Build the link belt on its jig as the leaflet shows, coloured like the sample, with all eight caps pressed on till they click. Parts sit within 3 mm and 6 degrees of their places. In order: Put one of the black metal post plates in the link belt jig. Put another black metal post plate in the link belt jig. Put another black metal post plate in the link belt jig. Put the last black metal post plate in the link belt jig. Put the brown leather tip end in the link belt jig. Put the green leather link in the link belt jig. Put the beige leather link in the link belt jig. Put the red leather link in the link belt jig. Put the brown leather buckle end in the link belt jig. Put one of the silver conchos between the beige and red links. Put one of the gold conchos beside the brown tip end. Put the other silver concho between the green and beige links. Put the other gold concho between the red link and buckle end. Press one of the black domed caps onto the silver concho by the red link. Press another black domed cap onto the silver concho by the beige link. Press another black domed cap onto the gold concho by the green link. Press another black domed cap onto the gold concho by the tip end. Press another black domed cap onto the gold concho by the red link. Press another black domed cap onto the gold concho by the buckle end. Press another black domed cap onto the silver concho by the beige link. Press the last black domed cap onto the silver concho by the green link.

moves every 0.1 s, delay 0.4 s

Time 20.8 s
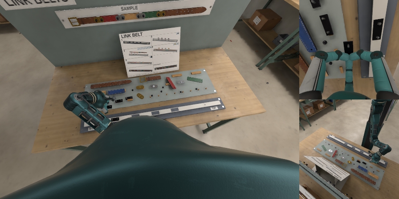C562 R434665323503600506454507411000t500492636i508505636m493504636e472637269 E492562

R548503486502498497500t500504498i493496495m506497496
R541507487501499498500
R531511491501499499500
R520510494t500504497m506497495
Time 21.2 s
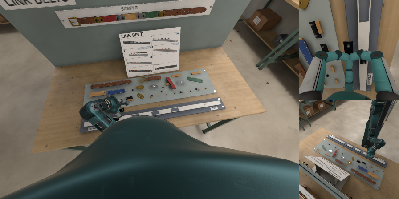C562 R455665317507599511457513410000t500492636i508505636m493504636e488643259 E492562

R511507497500499499500
R505504499
hold
R500501500
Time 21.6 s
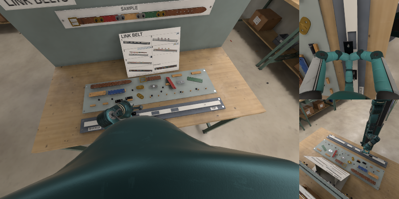C562 R472667312509599514460516410000t500492636i508505636m493504636e501645248 E492562

hold
hold
hold
hold
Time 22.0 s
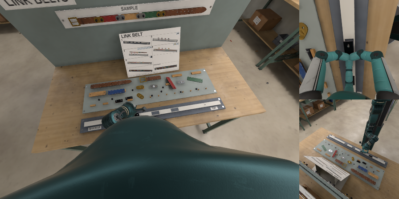C562 R475669311510599514461517409000t500492636i508505636m493504636e504645245 E492562

R501502501499501500500
R502504501498502500500
R503504501
R502504501499501500500
R501504501
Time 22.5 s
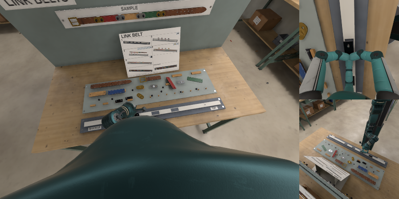C562 R475670311510599514461517409000t500492636i508505636m493504636e504645245 E492562

R499504500
R498503498
R498501497
R498501497498500500500
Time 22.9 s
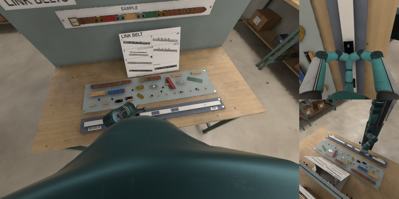C562 R476672312510599511459515410000t500492636i508505636m493504636e504645245 E492562

R499501498496500502500
R500502499492499504500i493495495m506497496
R500502500491499506500t500506496i492495494m507496495
R501503501493499505500t500507495i492494493m508496494
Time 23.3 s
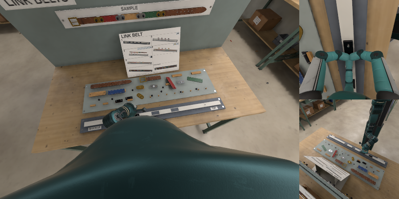C562 R475672311510599512459515410000t500492636i508505636m493504636e504645245 E492562

R501502501496499504500i491494493m508496494
Ri491494493m508496494
Rt500507495i491494493m508496494
hold
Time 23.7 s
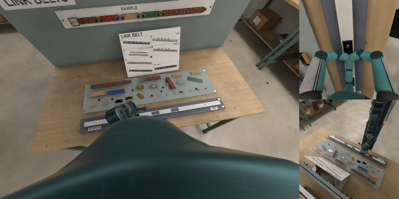C562 R475673311504600501459503409000t500491636i508504636m493504635e502645247 E492562

hold
R500501500497500502500t500504498i495497497m504498498
R499501500494500504500t500500501i499500500m501500500
Rt500499500i501500500m499500500
Rt500498500i501501500m498501500
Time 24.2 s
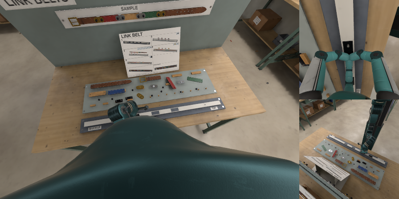C562 R475673311502600499460500408000t500492636i508504636m493504635e502645247 E492562

R499498499t500497499i502501499m498501499
R499494499t500497500i502501500m497502500
R500490500t500496500i503502500m497502500
R500488501i502501500
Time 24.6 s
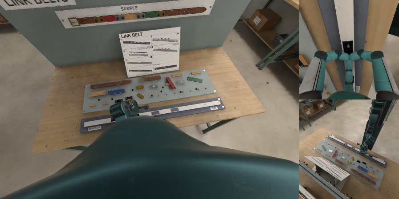C562 R475673311498600494460493409002t500491636i509505636m493504636e500645249 E492562

R495486506500501500500t500497500i503502500m497502500
R488487511m497502501
R478491520501502499500
R471496527502503499500
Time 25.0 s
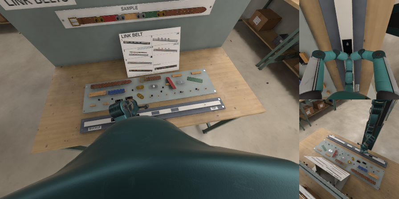C562 R475670311498600494460494409009t500486636i511507636m489506635e500645250 E492562

R466499531502504499500
R465500533503504499500
R464500533503503499500
R465501532503503500500
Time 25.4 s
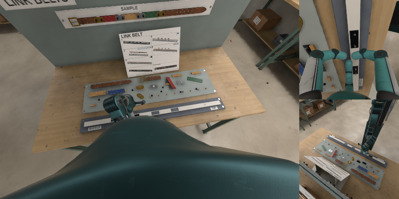C562 R469666317499600495458495409015t500484636i514508636m487508636e495644257 E492562

R470504528502503500500
R477507522502502500500
R485507515
R491504508501501501500
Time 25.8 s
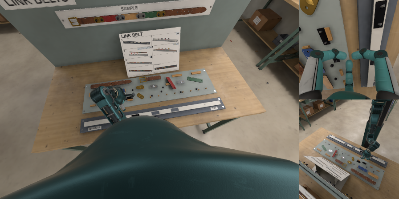C562 R454666330500600498454498411015t500484636i514508636m486508636e484640269 E492562

R496502503
hold
R500500501
hold
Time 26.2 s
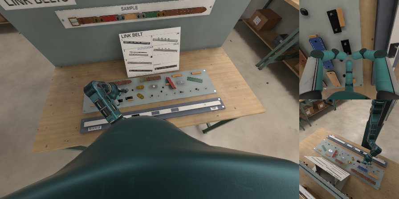C562 R446668338501600500451500413015t500484636i514508636m486508636e477636276 E492562

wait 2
R500504500
R500509500
R500511500
R500510500t500501500i499499500m501499500
R500508500t500502500i498499499m503498499
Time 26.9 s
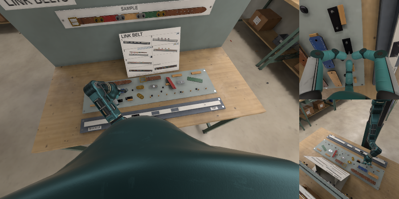C562 R445669339500600500451500413015t500484636i514508636m486508636e476636277 E492562

R501506500i499499500m501499500
Rt500502499i497498498m503498498
Rt500500501i500500501m499500501
hold
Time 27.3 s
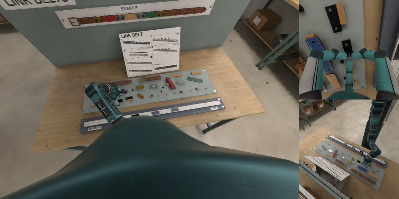C562 R445672339500600500451500413015t500484636i514508636m486508636e477636276 E492562

Rt500504501i497498501m503498501
Rt500505500
Rt500505500i496498500m504497500
Rt500505500i496498500m504497500
